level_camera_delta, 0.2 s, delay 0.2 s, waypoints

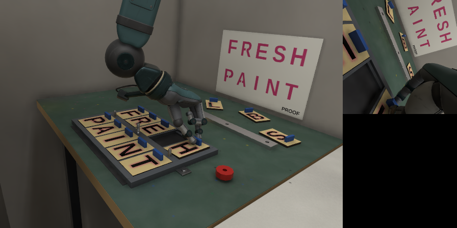R 70 253 516, 37 89 -27, 77 -13 63, 0, tips 15 37 123, 16 55 125, 7 45 63. Base. Camera 285, 2 36 93, 100 -5 0

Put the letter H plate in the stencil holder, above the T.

R501502499500500501500t501508497i502493497m500500500 B500500500
